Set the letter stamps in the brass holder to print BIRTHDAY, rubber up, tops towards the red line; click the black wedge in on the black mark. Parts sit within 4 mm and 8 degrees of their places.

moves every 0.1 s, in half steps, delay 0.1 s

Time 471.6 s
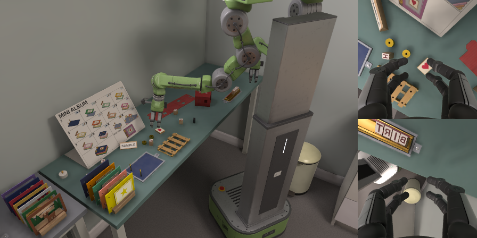C534 R627708674500600500518500598039t518473646i518528647m482527647r482473647e647638600 L463712545484598494511508599039t518527647i518472647m482472647r482528647e549646546

L472508435498512504500
L482504460498504504500
L493500479
L498498490
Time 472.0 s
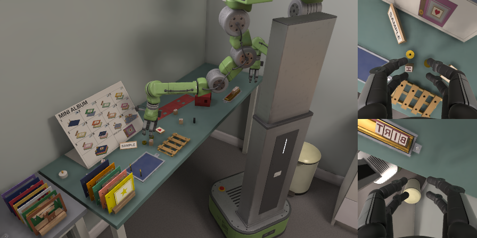C534 R627708674500600500518500598039t518473646i518528647m482527647r482473647e647638600 L457714533481598494518510598039t518527647i518472647m482472647r482528647e546646544

hold
hold
hold
hold
hold
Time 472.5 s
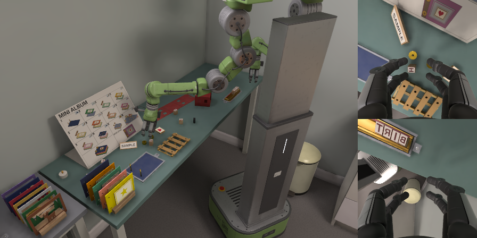C534 R627708674500600500518500598039t518473646i518528647m482527647r482473647e647638600 L457714533481598493518510598039t518527647i518472647m482472647r482528647e546646544

L503500499
L504500500
hold
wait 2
L500502491t500499500i500501500m500501500r500499500
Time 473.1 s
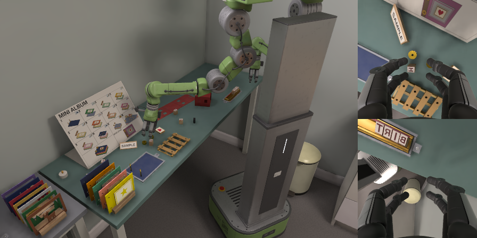C534 R627708674500600500518500598039t518473646i518528647m482527647r482473647e647638600 L458714533481598493518510598039t518527647i518472647m482472647r482528647e546646544

L497510483t500495499i500507499m500507499r500493499
L496520478t500498500i500502500m500502500r500498500
L496528476498502499500t500497499i500504499m500504499r500496499
L497528483t500492498i500511497m500511497r500489497
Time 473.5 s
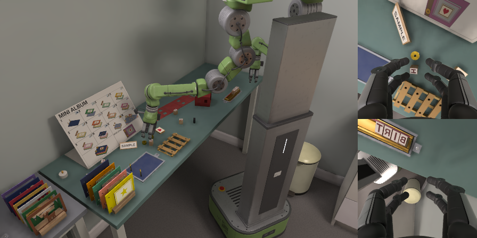C534 R627708674500600500518500598039t518473646i518528647m482527647r482473647e647638600 L457717530481598493518510598032t518524646i518476646m482476646r482524646e544646544

L501526494500500500500t500500501i500500501m500500501r500500501
L503518499t500502501i500498501m500497501r500503501
L504510500
L503502499
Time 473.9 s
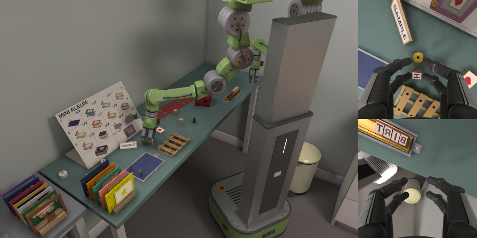C534 R627708674500600500518500598039t518473646i518528647m482527647r482473647e647638600 L456722528482598493518510598029t518523647i518478646m482478646r482523646e543647543

Li500499500r500501500
Lt500497500i500503500m500503500r500497500
Lt500495500i500505500m500505500r500495500
Lt500495500
Lt500496500i500504500m500505500r500495500
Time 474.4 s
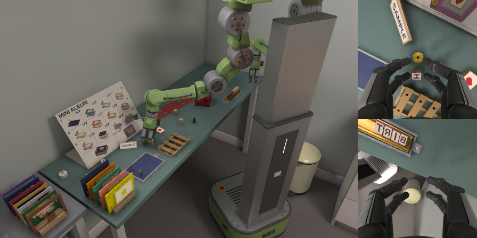C534 R627708674500600500518500598039t518473646i518528647m482527647r482473647e647638600 L456722528481598493518510598024t518520647i518480647m482479646r482521646e543647543

Lt500498499i500503499m500503499r500497499
Lt500493498i500510497m500510497r500490497
Lt500499500i500502500m500502500r500498500
Lt500495499i500507498m500508498r500492498
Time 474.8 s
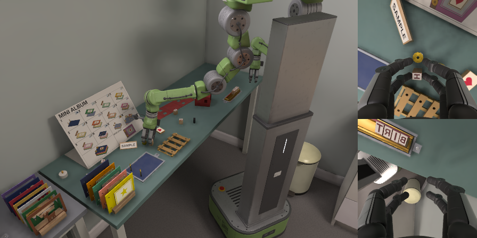C534 R627708674500600500518500598039t518473646i518528647m482527647r482473647e647638600 L456722528481598493518510598012t518514645i518486645m482483646r482517646e543647543

Lt500503502i500496502m500501501r500499501
Lt500502501
Lt500503501r500499500
hold
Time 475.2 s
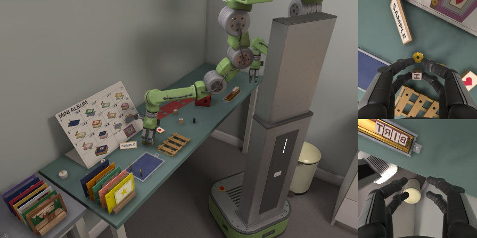C534 R627708674500600500518500598039t518473646i518528647m482527647r482473647e647638600 L456722528481598493518510598015t518516647i518485646m482482647r482518647e543647543

Li500499500m500502499r500498499
L501494498
L501484498m500503499
L501470498
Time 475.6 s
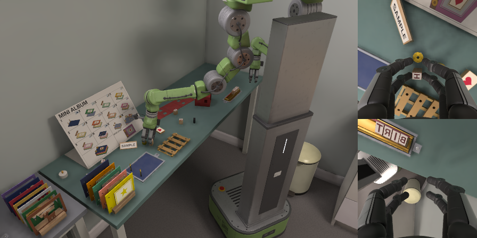C534 R627708674500600500518500598039t518473646i518528647m482527647r482473647e647638600 L456720528482598493518510598017t518516647i518483647m482482647r482518647e543647543

L504458502r500497499
L508448515500498500500m500503499
L519446534500494500500
L534462571500488500500
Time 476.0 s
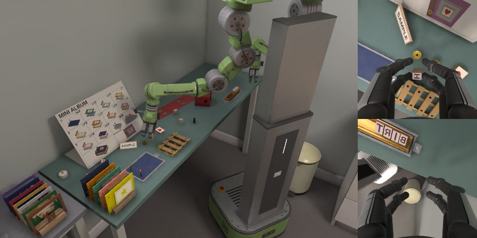C534 R627708674500600500518500598039t518473646i518528647m482527647r482473647e647638600 L459710534481598492515511598017t518516647i518483647m482482647r482518647e547645544

L549484603500484500500m500504499
L557496618500482500500r500496499
L559498619501480498500e538496505
L560498617503480499500e526496502
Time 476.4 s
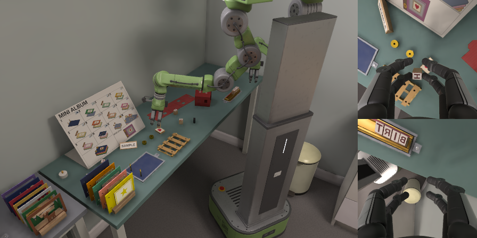C534 R627708674500600500518500598039t518473646i518528647m482527647r482473647e647638600 L469709556482598489503511599017t518516647i518483647m482483647r482518647e556645547

L560498617503478499500e517498502
L565498615503476499500
L569492613502474501500
L576488607501474498500r500495499
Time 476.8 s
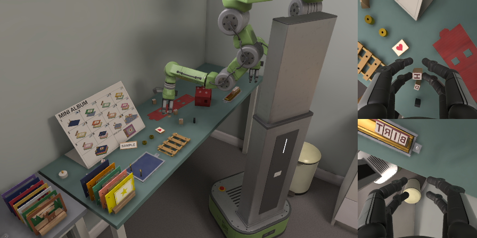C534 R627708674500600500518500598039t518473646i518528647m482527647r482473647e647638600 L483708580484598487486511598017t518516647i518483647m482483647r482518647e558645547

L583482602501474498500m500504498
L591478595503474499500
L597476589503472499500
L604476579501472498500m500505499
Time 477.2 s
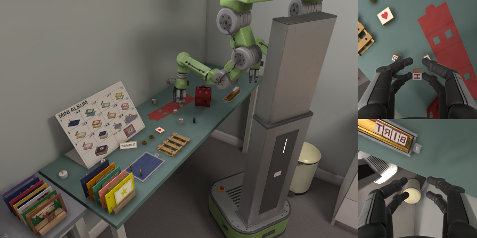C534 R627708674500600500518500598039t518473646i518528647m482527647r482473647e647638600 L505703603486598484464510593017t518516647i518483647m482483646r482517647e557644549

L612476567501472498500
L619472544501472498500r500495498
L624466524502472496500
L627464510502472496500
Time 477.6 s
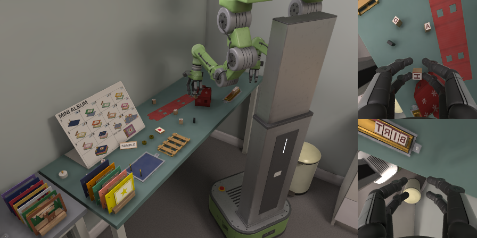C534 R627708674500600500518500598039t518473646i518528647m482527647r482473647e647638600 L531696612490598482446510584017t518516647i518483647m482483647r482517647e559643550

L627466505501474498500
Re499502502 L624482520501474498500r500494498e504484509
L616502540499476497500e502490537
L605524563499476497500e505502565
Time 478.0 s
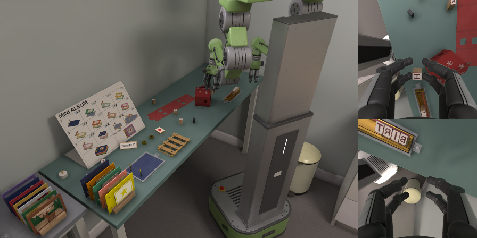C534 R627708674500600500518500598039t518473646i518528647m482527647r482473647e647638600 L556694618493598481432509572017t518516647i518483647m482483647r482517647e560640552

L594540580500478496500m500506498
L586546592502480496500
L582544595501480498500
L579542593503482499500
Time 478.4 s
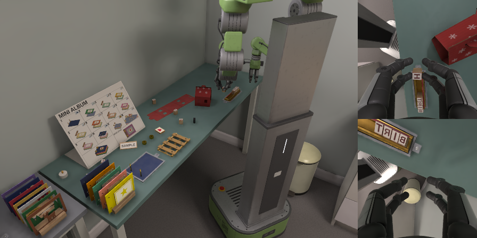C534 R627708674500600500518500598039t518473646i518528647m482527647r482473647e647639600 L573703635496598479423510562017t518516647i518483647m482483647r482517647e564643572

L575538587504486497500
L561530571504492497500
L543522553
L525514530
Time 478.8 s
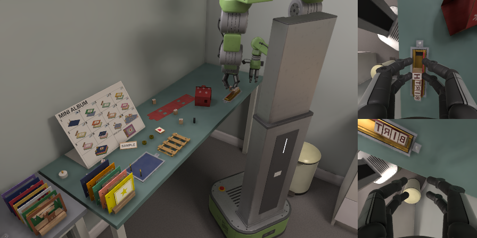C534 R628708674500600500518500598039t518473646i518528647m482527647r482473647e647639599 L586710650497598479419510557017t518516647i518483647m482483647r482517647e570641588

L511506514
L503502504
hold
Lm500506498
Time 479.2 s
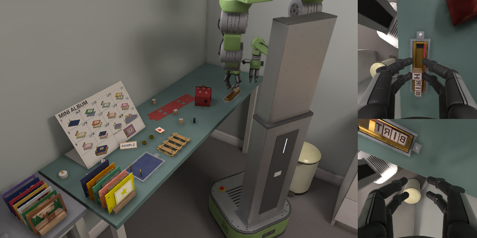C534 R627708674500600500518500598039t518473646i518528647m482527647r482473647e647639599 L588711652498598480419510557017t518516647i518483647m482483647r482517647e571640590

L500498500r500493498
hold
hold
Lm500507498
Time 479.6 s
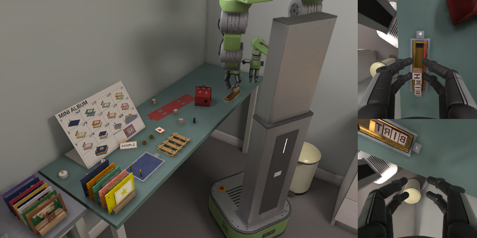C534 R627708674500600500518500598039t518473646i518528647m482527647r482473647e647639599 L588711653498598480419510557017t518516647i518483647m482483647r482517647e571640591

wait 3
L497500496
L496500496
L497498496
hold
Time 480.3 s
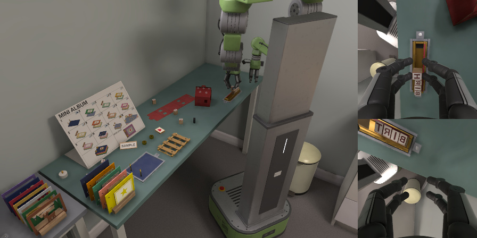C534 R628708674500600500518500598039t518473646i518528647m482527647r482473647e647639599 L587711652498598480419510557017t518516647i518483647m482483647r482517647e571641590

hold
Lr500493497
L499502497502500501500
L501508498503500504500
L503514499503500504500
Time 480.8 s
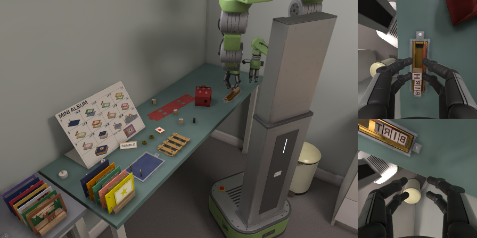C534 R627708674500600500518500598039t518473646i518528647m482527647r482473647e647639599 L587711652498598481419509557017t518516647i518483647m482483647r482517646e571641590

L504518502503502504500
L502522501
L501522498
L500520500
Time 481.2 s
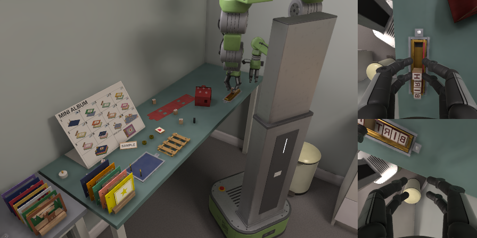C534 R628708674500600500518500598039t518473646i518528647m482527647r482473647e647639599 L588716653495598482419507558017t518516647i518483647m482483647r482517646e572641591

L501518498r500492498
L499514497
L499510497
L498508499
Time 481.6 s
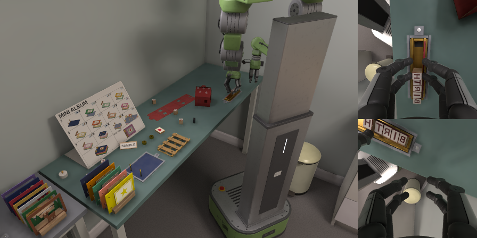C534 R627708674500600500518500598039t518473646i518528647m482527647r482473647e647639599 L588720653495598482419507558017t518516647i518483647m482483647r482517647e572641592

Lm500508498
L499502497
hold
hold
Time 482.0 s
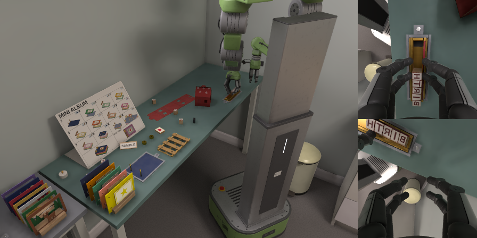C534 R628708674500600500518500598039t518473646i518528647m482527647r482473647e647639599 L588721653495598482419507558017t518516647i518483647m482483647r482517647e572641592

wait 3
Lt500503500i500498500m500505498r500495498
Lt500506500i500494500m500500498r500499498
Lt500506500m500499498r500501498
Lm500499499r500501499
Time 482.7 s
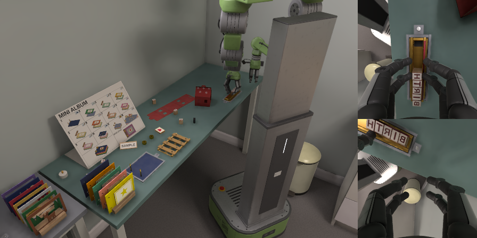C534 R628708674500600500518500598039t518473646i518528647m482527647r482473647e647639599 L588721653495598482419507558027t518522647i518479647m482482646r482518646e572641592

Lm500498499r500502499
Lm500498500r500502500
Lm500497501r500503501
Lm500497502r500503502
Lr500503501
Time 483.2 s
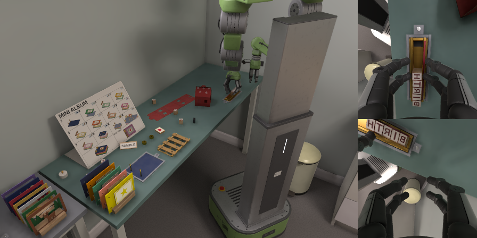C534 R628708674500600500518500598039t518473646i518528647m482527647r482473647e647639599 L588721653495598482419507558030t518523647i518477647m482478647r482522646e572641592

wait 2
L499492497t500504500i500495500m500495500r500505500
L499484497
L499472497
L496460494500498500500
